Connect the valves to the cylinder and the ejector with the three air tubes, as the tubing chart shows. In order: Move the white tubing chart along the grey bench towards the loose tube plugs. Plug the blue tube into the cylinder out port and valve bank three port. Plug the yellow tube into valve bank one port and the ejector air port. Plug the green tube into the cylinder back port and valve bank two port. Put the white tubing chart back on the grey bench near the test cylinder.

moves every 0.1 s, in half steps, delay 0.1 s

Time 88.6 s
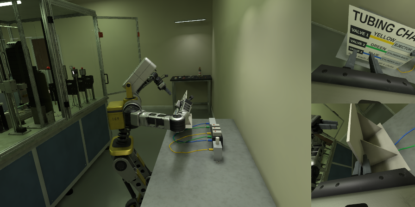C516 R540619631488543590585551487003e526600516 L526602686564577496495500400036e443597727

R506496609504500500500e529498603
R505500607e521500604
R505502605e513504604
R505504599504498498500e505508599
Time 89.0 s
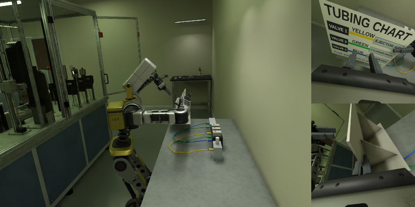C516 R541620654488543589585551487003e531599538 L526602686564577496495500400036e443597727

R505518579e499522580
R505532555e497530558
R505542531e495534530
R503548514e497538516
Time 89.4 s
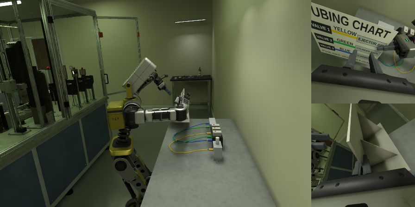C516 R541625669487543589585551488003e530604551 L526602686564577496495500400036e443597727

R502548504e497538508
R500552498e498536504
R503544488502502500500e499530492
R504534476e500522478
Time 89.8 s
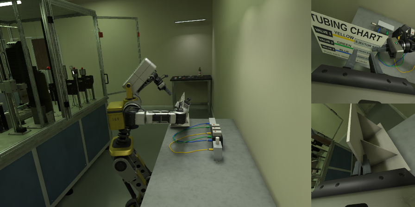C516 R542636670487543589585551488003e529610551 L526602686564577496495500400036e443597727

R505518462502504500500e502512460
R508504453504506500500e502506450
R509500447502506500500e503498448
R509500447502504502500e501496448
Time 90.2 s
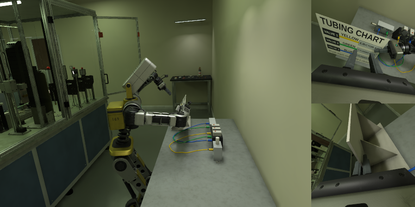C516 R543639662491543590585550485003e530611541 L526602686564577496494500400036e443597727

R509500447502504502500e498498450
R509502447502506500500e495502445
R509502447502508500500e494502451
R509500447502506502500e491504447
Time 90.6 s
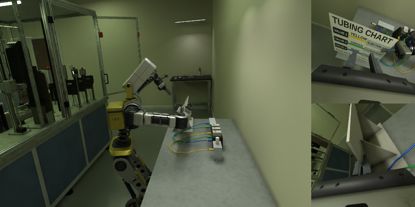C516 R545639650494542590585550482003e529609530 L526602686564577496494500400036e443597727

R509500447502504502500e490504453
R509500447502506502500e488504453
R509500447502506502500e486504453
R509500447502506502500e484502452
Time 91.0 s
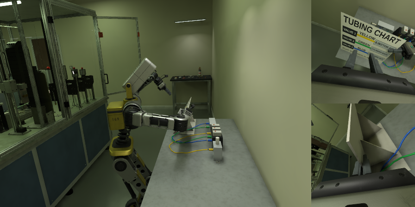C516 R547639639498543590584550478003e527609519 L526602686564577496494500400036e443597727

R511500447502506502500e482506454
R509500447502506500500e480506454
R509502447502506500500e478508454
R511500447502508502500e478508458
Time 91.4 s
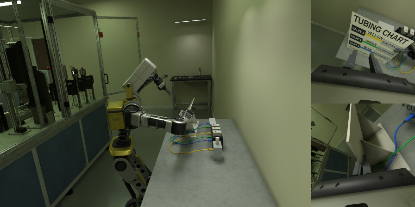C516 R549640627501543590583550476003e523609509 L526602686564577496494500400036e443597727

R511500447e476508458
R511502447502506500500e475504460
R510502451502506500500e477506466
R508500459502506502500e479504470
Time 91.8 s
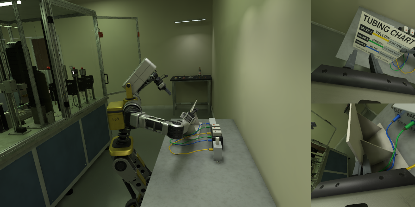C516 R551639616504542591582550473003e517610501 L526602686564577496494500400036e443597727

R504500476e487502483
Re496502496
Re498502498
R502502498502502500500e500504502
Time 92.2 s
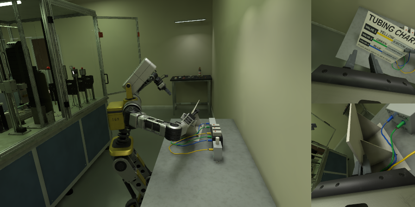C516 R551639612505543590581550471003e516610498 L526602686564577496495500400036e443597727

Re498502498
Re498504498
Re498502498
Re500504502
R502500498498502502533e498502498
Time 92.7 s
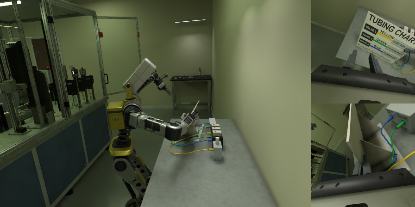C516 R551639612506543590581550471003e516610498 L526602686564577496495500400036e443597727

hold
hold
hold
hold
hold
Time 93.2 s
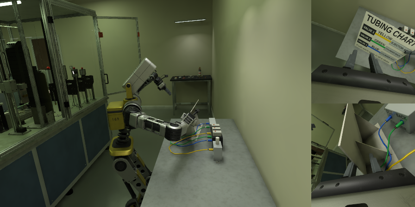C516 R552640612506544590581551470036e516610498 L526602686564577496495500400036e443597727

R498496476
R496494449
R495488425
R495484415500502498500
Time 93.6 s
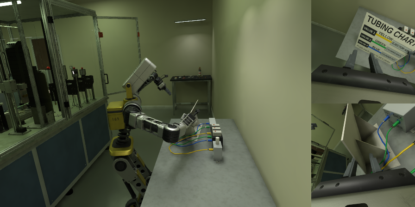C516 R551638603506543590581551470036e510611492 L526602686564577496494500400036e443597727

R499476416491510493500
R505468424483518488500
R506462428477524484500
R506460428477526484500
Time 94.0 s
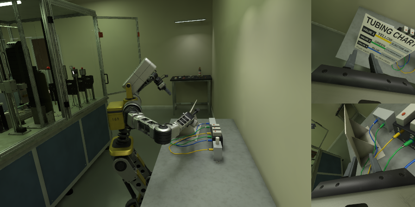C516 R551632586520552583580540455036e499603481 L526602686564577496494500400036e443597727

R506458426477526484500
R507458424475526484500
R507458424475526484500
R507458424477526484500
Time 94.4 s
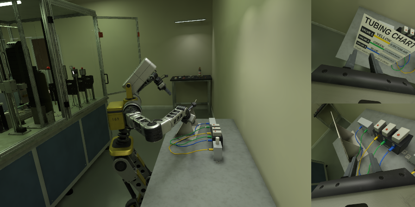C516 R553623569542561567573521435036e488597474 L526602686564577496495500400036e443597727

R506458426477526484500
R506460432479524484500
R505470448483518488500
R503480464489512493500
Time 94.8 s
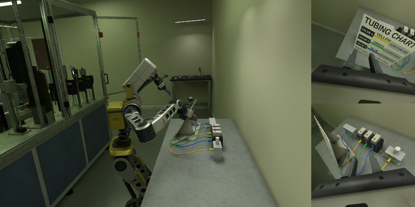C516 R554615555559564549562503422036e480596471 L526602686564577496495500400036e443597727

R502490482
R501496492498502500500
hold
hold
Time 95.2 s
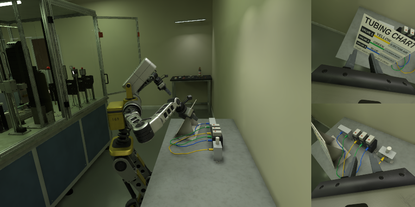C516 R554613553561564546560500420036e479595471 L526602686564577496495500400036e443597727

hold
hold
hold
hold
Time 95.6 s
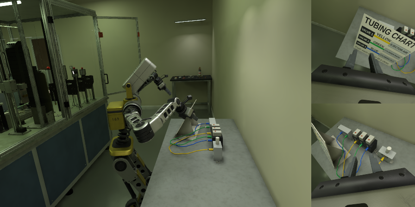C516 R554613553561564546560500420036e479595471 L526602686564577496495500400036e443597727

hold
hold
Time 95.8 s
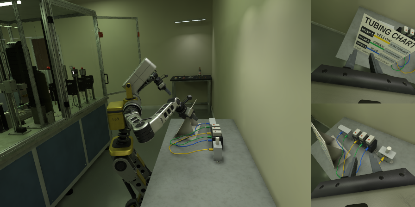C516 R554613553561564546560500420036e479595471 L526602686564577496495500400036e443597727

hold
hold
hold
hold
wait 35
done
